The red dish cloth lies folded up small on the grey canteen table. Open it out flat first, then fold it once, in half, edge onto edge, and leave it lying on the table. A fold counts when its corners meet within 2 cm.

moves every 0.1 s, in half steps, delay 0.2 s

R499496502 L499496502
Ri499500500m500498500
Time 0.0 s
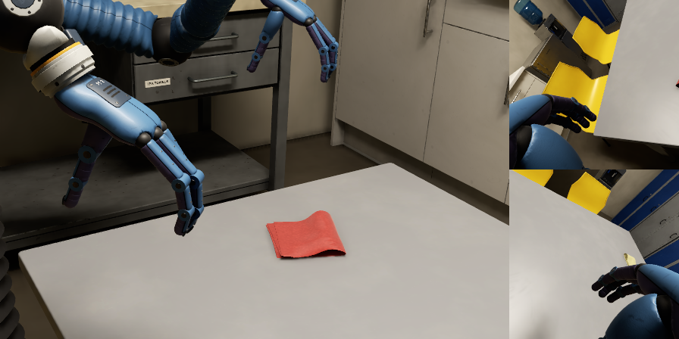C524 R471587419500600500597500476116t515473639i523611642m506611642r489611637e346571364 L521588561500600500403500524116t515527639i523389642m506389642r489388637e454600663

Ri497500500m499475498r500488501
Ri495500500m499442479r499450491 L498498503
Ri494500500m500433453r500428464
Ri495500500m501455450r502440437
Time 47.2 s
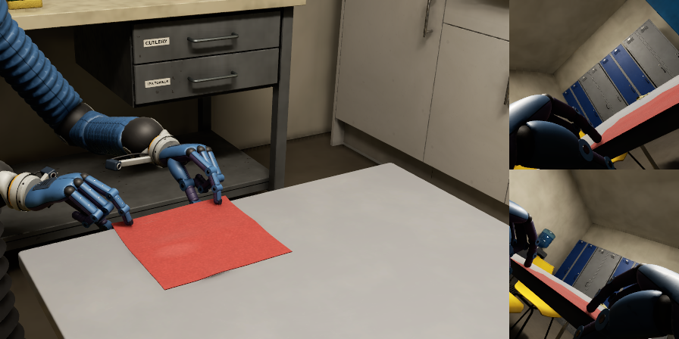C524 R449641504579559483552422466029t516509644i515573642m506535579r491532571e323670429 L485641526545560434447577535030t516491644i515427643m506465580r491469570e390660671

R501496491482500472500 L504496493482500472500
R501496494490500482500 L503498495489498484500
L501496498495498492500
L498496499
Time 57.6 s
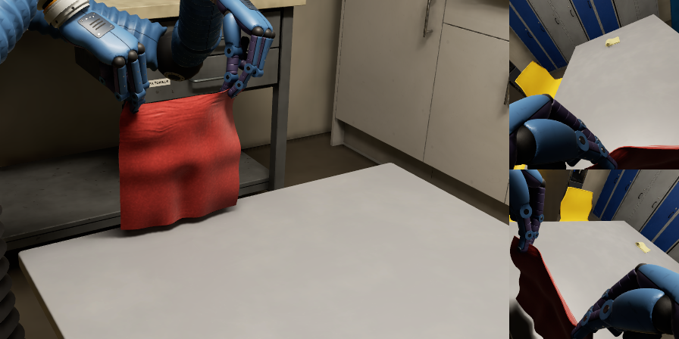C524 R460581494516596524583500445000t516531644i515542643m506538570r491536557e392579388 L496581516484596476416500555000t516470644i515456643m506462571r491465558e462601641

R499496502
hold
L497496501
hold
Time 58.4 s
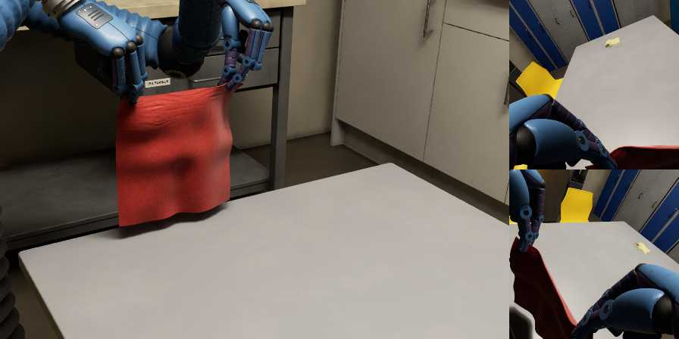C524 R459580494516596525583500445000t516531644i515542643m506538570r491536557e393579388 L495580517484596476416500555000t516470644i515456643m506462571r491465558e462601641

hold
hold
hold
hold
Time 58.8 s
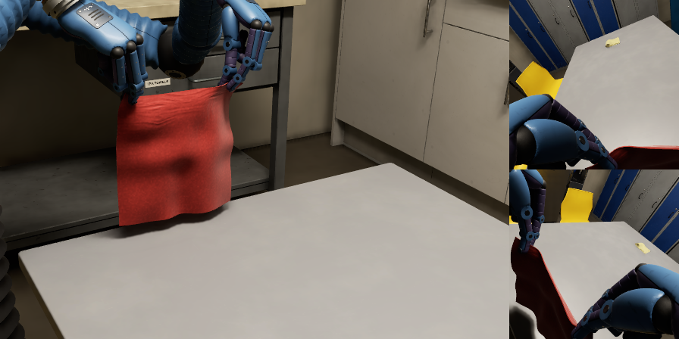C524 R459580494516596525583500445000t516531644i515542643m506538570r491536557e393579388 L495580517484596476416500555000t516470644i515456643m506462571r491465558e462601641

hold
hold
hold
R505516489502500504500e480494483 L506516490501500503500
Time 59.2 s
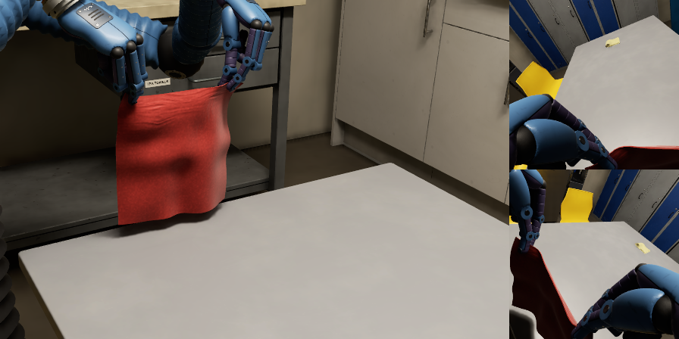C524 R459580494516596525583500445000t516531644i515542643m506538570r491536557e393579388 L495580517484596476416500555000t516470644i515456643m506462571r491465558e462601641

R513536475505500508500e462486469 L515534476503500507500
R521540463506500509500e456498468 L521542463505500510500
R523534460508500510500e461512476 L523534460507500511500
R528534456509500513500e463520479 L527534458509500513500
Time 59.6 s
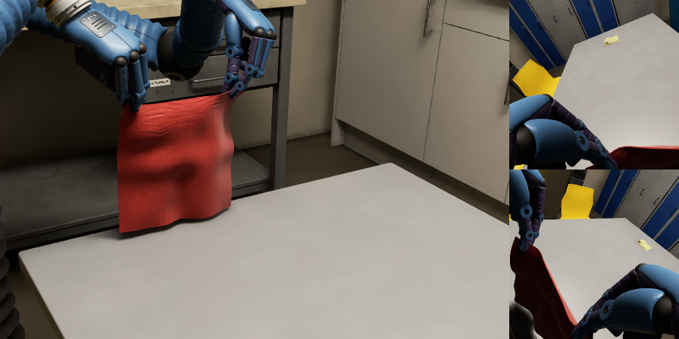C524 R461585491512596526583504445000t516531644i515542643m506538570r491536557e387577384 L497585513480595477417496555000t516470644i515456643m506462571r491465558e462603636

R529536454509500513500 L529534454509500513500
R532542449509500513500 L534540450509500513500
R533548447509500515500 L536548447510500514500
R536554442509500515500 L535556444510500514500
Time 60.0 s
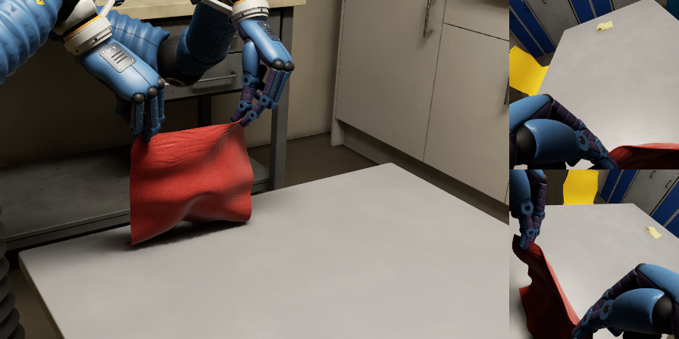C524 R466592483505595532583514445000t516532644i515543643m506538570r491536557e382580381 L502592505472594482417486555000t516470644i515456643m506462571r491465558e464602628

R536558442510500514500 L535556444509500513500
R535558444510500514500 L535556444509498513500
R533554447509500513500e483532501 L535552448507498511500
R528544456505500508500e489528503 L528544456505500508500
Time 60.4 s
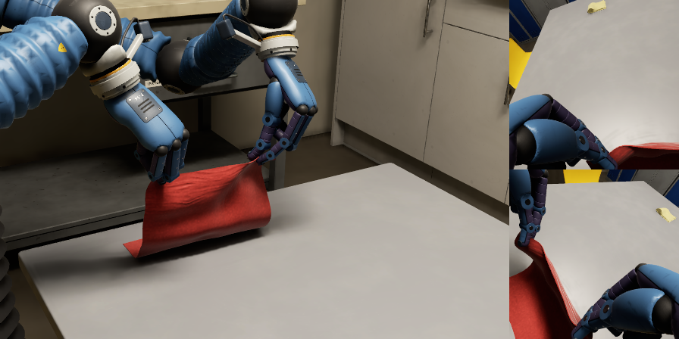C524 R474605470494592540580528447000t516532644i515543643m506538570r491536557e374586378 L510605492461592490420472553000t516469644i515456643m506462571r491465558e466602610

R520534465 L521534466
R515526472 L517528473
R514522478500500500500 L515522476e499496471
R508514486 L508514486
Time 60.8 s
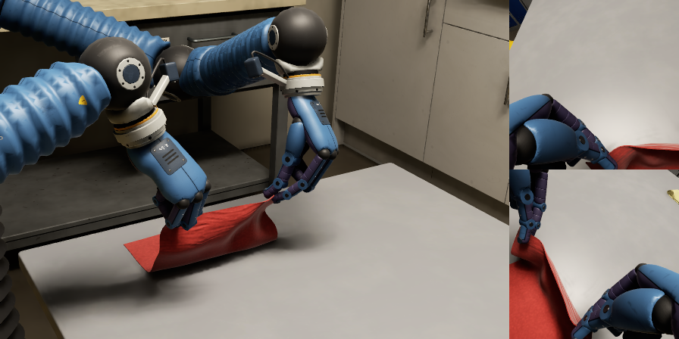C524 R479614462489590543579534449000t516532644i515543643m506538570r491536557e371589377 L515614484456590493422465552000t516469644i515456644m506462571r491465558e465602602

hold
R499496502 L500496504500498500500
hold
L499496502500500500500
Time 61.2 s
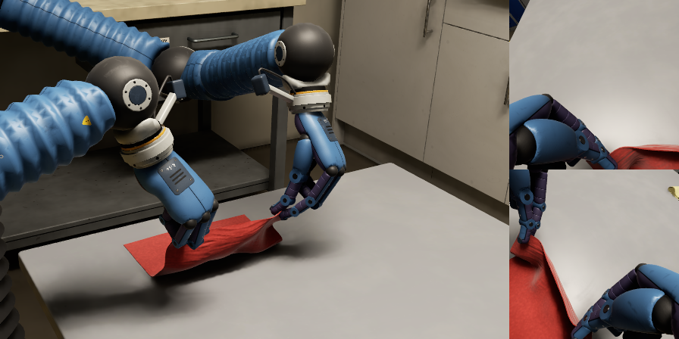C524 R481618458489590543579535449000t516532644i515543643m506538570r491536557e370590377 L517618480457590493422466552000t516469644i515456644m506462571r491465558e465601600

hold
L499496502
hold
hold
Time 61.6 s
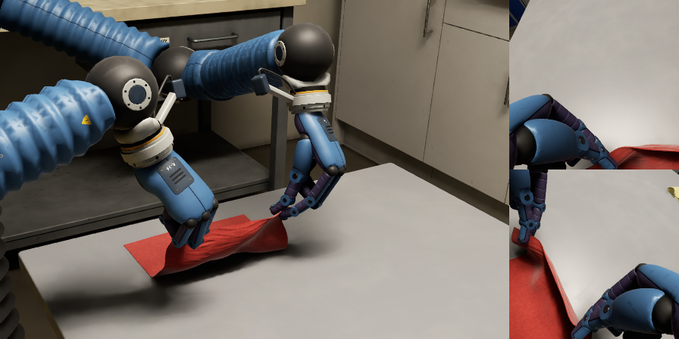C524 R481618458489590543579534449000t516532644i515543643m506538570r491536557e370590377 L517618480456590493422466552000t516469644i515456644m506462571r491465558e465601599

hold
hold
hold
hold
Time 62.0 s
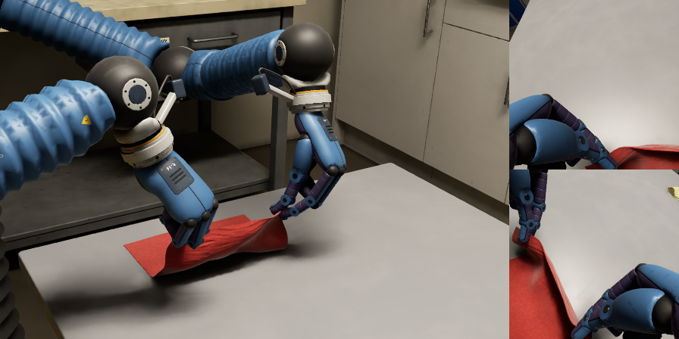C524 R481618458489590543579534449000t516532644i515543643m506538570r491536557e370590377 L517618480456590493422466552000t516469644i515456644m506462571r491465558e465601599

R484490518491500487500 L487488518491500487500
R472484534483500475500 L473484535484500473500
R465484544478500467500 L467484545478500467500
R467488541478500467500 L466488543478500467500
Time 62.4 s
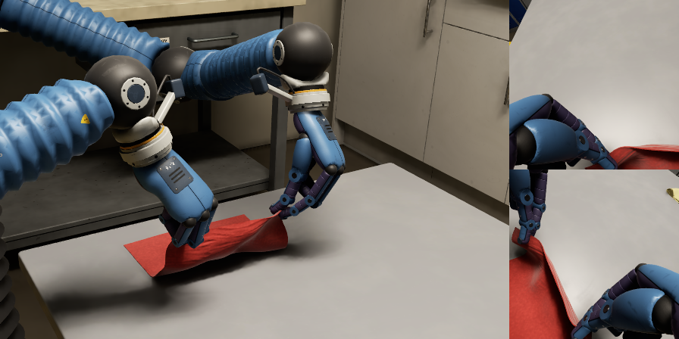C524 R480617460494592539580528447000t516532644i515543643m506538570r491536557e369590377 L516617482462592490420472553000t516469644i515456643m506462571r491465558e464605607

R467498538480500468500 L468496539478500467500
R467504538480500468500 L469502538479500470500
R468508539478500467500 L469508538479500470500
R469512538478500467500e497522508 L469512538479500470500
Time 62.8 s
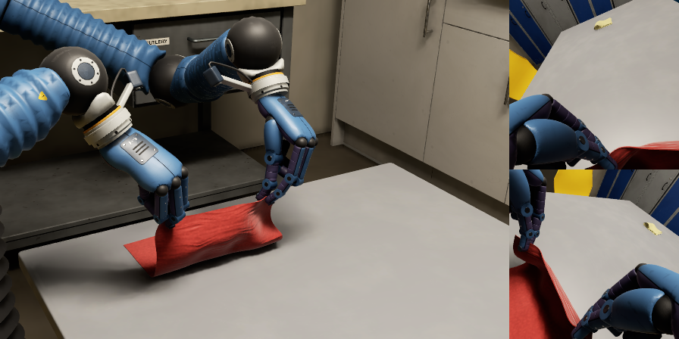C524 R474616467516596525584500445000t516532644i515543643m506538570r491536557e366593376 L511616490485596475416501555000t516470644i515456643m506462571r491465558e459615625

R471516536480500468500 L471516536478500467500
R473516532480500468500 L472520534478500467500
R472522530480500468500 L472524530480500468500
R474524526478500467500 L474524526479500470500
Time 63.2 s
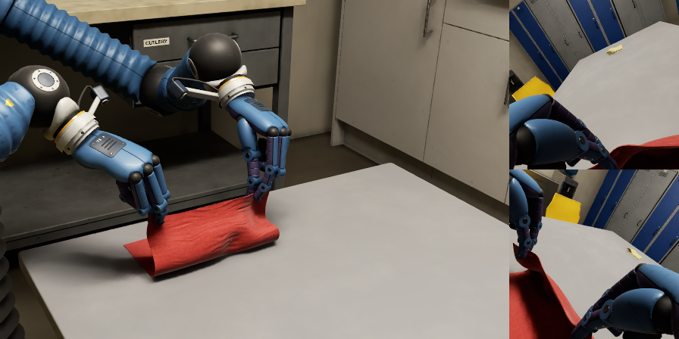C524 R470619474539592510580472447000t516532644i515542643m506538570r491536557e365599378 L506619496507592461420528553000t516470644i515457643m506462571r491465558e448627640

R477524526478500467500e496538514 L478524524477500469500
R479522522478500467500e498534515 L479524522478500467500
R482522522480500468500e497536517 L482526522480500468500
R485520521480500471500m500500497e496536518 L484522518480500471500
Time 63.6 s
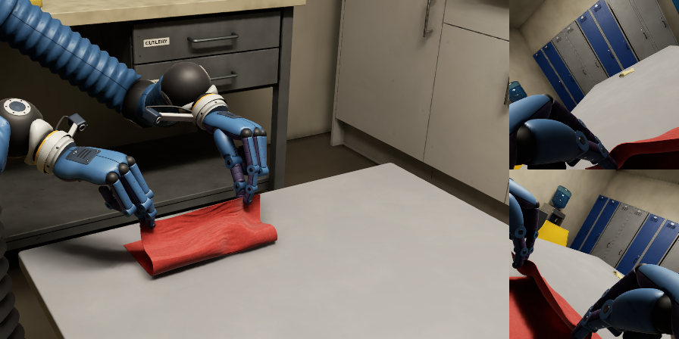C524 R466623478556583498572450452000t516532644i515542643m506538570r491536557e364605380 L502623500524583449428550547000t516470644i515457643m506462571r491465558e438637648

R490514513487500483500 L490516513487500483500
hold
hold
hold
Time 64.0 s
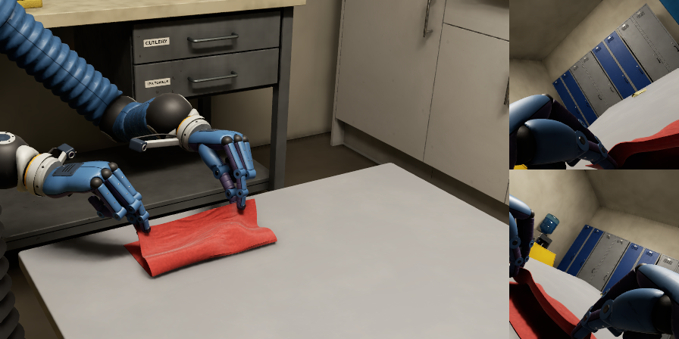C524 R464627481571570489561432460000t516532644i515542643m506538570r491536557e363611383 L500627503538570440439568540000t516470644i515457643m506462571r491465558e424648653

hold
hold
hold
R499496502 L499496502
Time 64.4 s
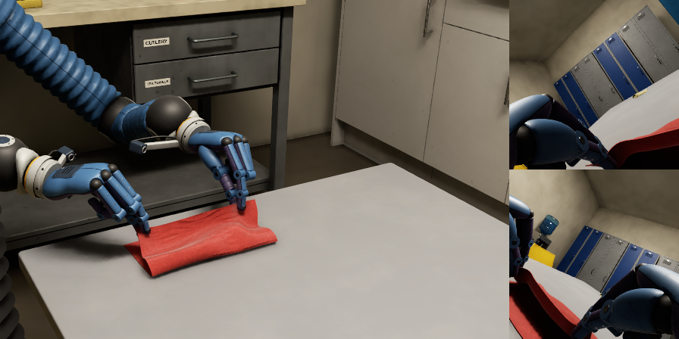C524 R464627481571570489561431460000t516532644i515542643m506538569r491536557e363611383 L500627503539570439439569540000t516470644i515457643m506462571r491465558e423648653

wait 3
R489506510495500492500 L491508511494500491500
R481516519491500485500 L482516517489500484500
R480520521490500482500 L480522521490500482500
R487514518491500485500 L487514518491500485500
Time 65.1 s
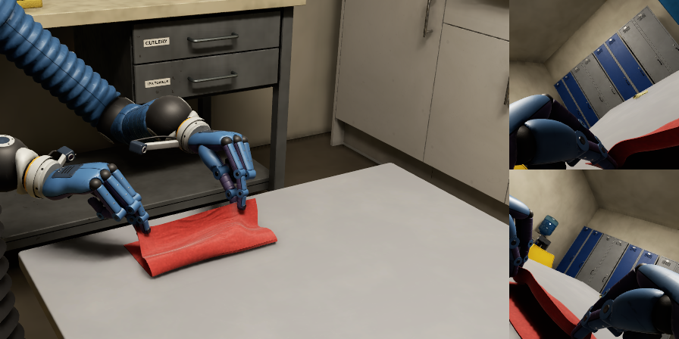C524 R463628482573567487559429462000t516532644i515542643m506538569r491536557e362614384 L499629504541567438442572538000t516470644i515457643m506462571r491465558e418652654

R492510514494500491500 L492510514494500491500
R495506508 L492506509
Re505500503
hold
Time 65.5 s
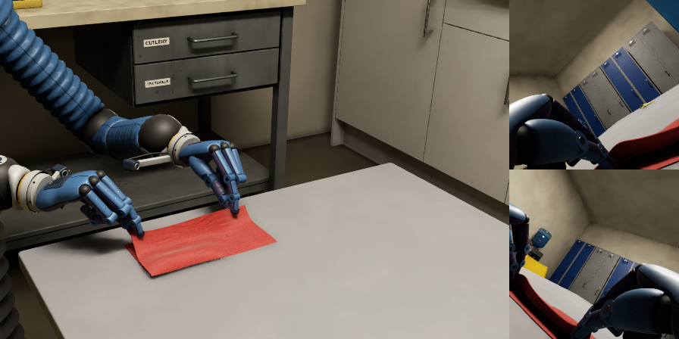C524 R461631485579560484552422466000t516532644i515542643m506538569r491536557e362618386 L497631507546560434448578534000t516470644i515457643m506462571r491465558e410657655

R499496502
hold
hold
Rt501527497i505476485m501499498r500499501 L500496500t501473497i505525485m500500498r500500501
R500496500t499508500i501497494m500497503r500498505 L502496501t500492501i502503496m500501501r500502505
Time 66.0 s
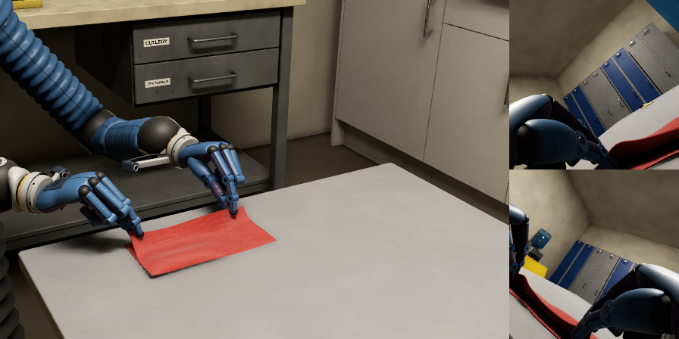C524 R460631485579560484552422466000t516532644i515542643m506538569r491536557e363617386 L497632507546560434448578534000t516470644i515457643m506462571r491465558e410657655

R502494501t499486501i499524501m500496509r500496509 L502494501t499512501i499480499m500504506r500501508e508494503
Rt499477500i499524500m500498506r500498507 L501492503t499521500i499476500m500502505r500503510
R499492506t498475499i500524500m500501505r500499507 L498492503t498524498i499477499r500502508
R495494508t498484498m500500503r500499505 L495496508t497519498i500486500m500500503
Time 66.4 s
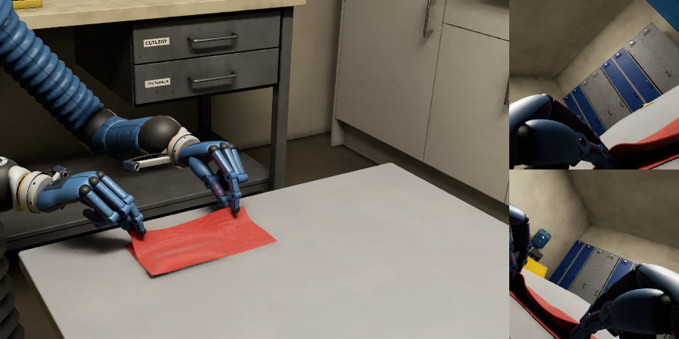C524 R461631485579560484552422466003t517527645i515555643m506535574r491533564e363617386 L497631507546559434448578534003t517473646i515446642m506465574r491466564e410657656

R494498513t497485497m500500503 L495500511t497518497i500494500m500500503
R494498513t497485497 L494500513t497517497
R493498515t496485497m500500503 L493500515t496518496m501500503
R493496515t496485497 L493500515t496518496
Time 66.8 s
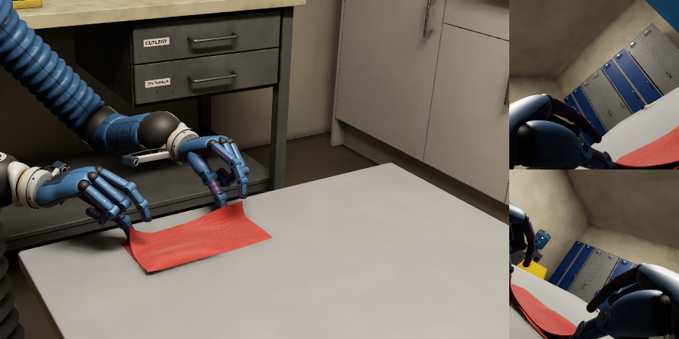C524 R460630487579559484552422465023t517516645i515573642m506535577r491532570e364617387 L497629509546559434448579534022t517483645i515427642m506466577r491468571e411656657

R493496515t496485497 L494498513
R493494515t497486497m501500502 L494496513t495517496m500500502
R492490516501500503500t497487497 L495492516502500501500m500500502
R493482519502500504500e520500510 L494486517502500504500t495513496
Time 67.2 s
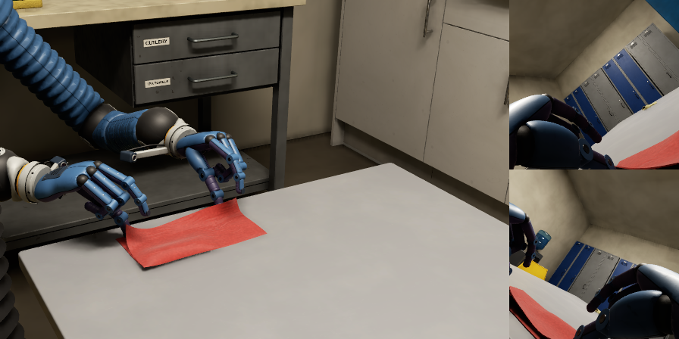C524 R459628489579560484552422466029t515509644i515573642m506534579r491532570e366619389 L495628512546559434448578534029t516491644i515427642m507466578r491468571e410655660

R492468521503500507500e526496511 L493470519506500506500
R492452521505500508500t498498499m500500501e530492512 L490452520506500509500t496506497
R491436518508500510500t500506500e534488514 L491434518507500511500t500496500
R493428515509500513500t501508501e539482513 L492428516509500513500t501493501
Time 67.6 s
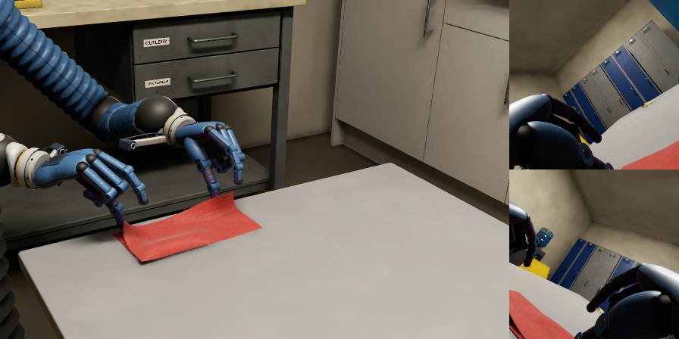C524 R458624493576563485555425464038t514501643i515573642m507534580r491532570e369619390 L494624515544562436445576536037t513499643i515427642m506466580r491468571e412651664

R495426511508500514500e539480513 L497428512509500513500t501494501
R497436508509500513500e534480510 L497436508509500513500
R498458503505500508500e520488506 L498460503t500497500
Re506496501 L497484501502502504500
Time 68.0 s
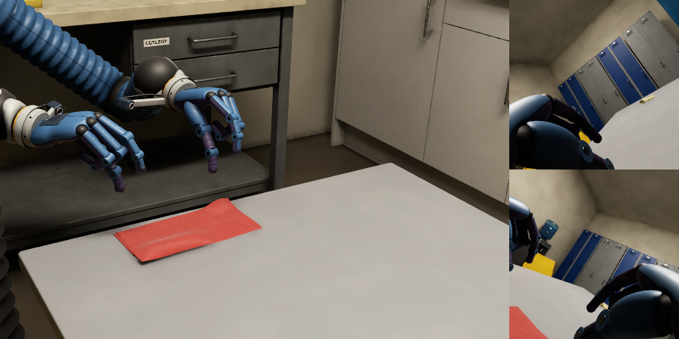C524 R457611496570570489561432460031t515508644i515573642m506535580r491532570e377616393 L493611518539570440439568540032t515493644i515427642m506465580r491468571e424640668

hold
L498494499500500500500
hold
hold
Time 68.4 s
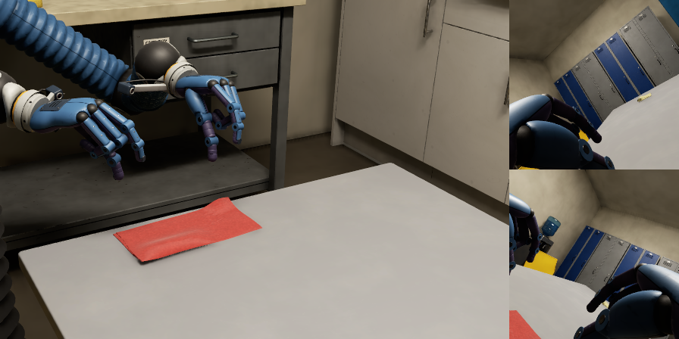C524 R456608496569572490563434459031t516508644i515573642m506535580r491532570e380614394 L493608518536572441437566541030t516491644i515427642m506465580r491468571e428635668

hold
hold
R500498500
hold
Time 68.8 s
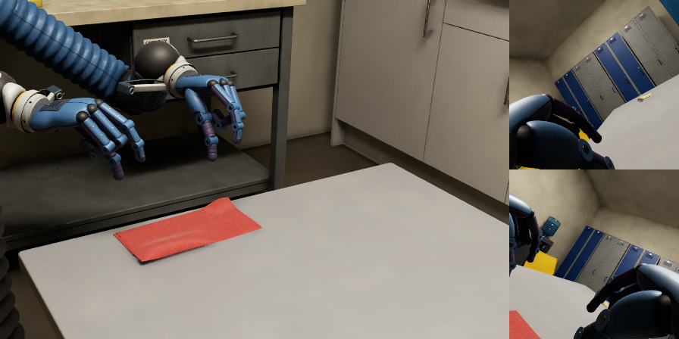C524 R456608496569572490563434459031t516508644i515573642m506535580r491532570e380614394 L493608518536572441437566541030t516491644i515427642m506465580r491468571e428635668

hold
hold
hold
hold
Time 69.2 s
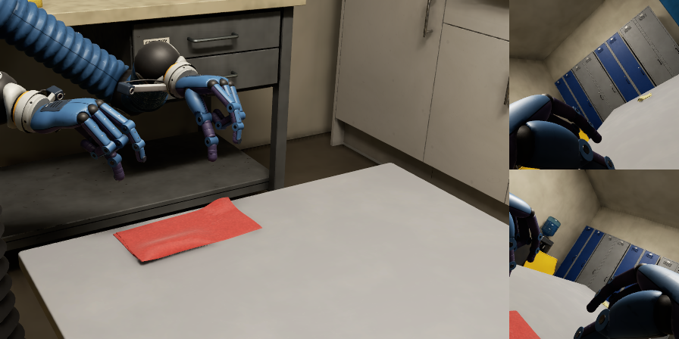C524 R457608496569572490563434459031t516508644i515573642m506535580r491532570e380614394 L493608518536572441437566541030t516491644i515427642m506465580r491468571e428635668

done
